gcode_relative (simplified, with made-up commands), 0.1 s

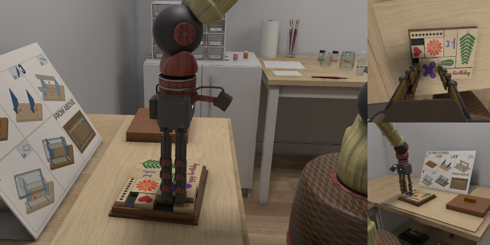R 461 176 861, 0 0 -100, -5 -100 0, 52. Camera 388 786 1216, 9 -93 -36, -99 -11 1

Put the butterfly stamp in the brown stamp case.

G91 G1 X-0.6 Y0.3 Z-1.6 A0.0 B0.0 C0.0 S44.7
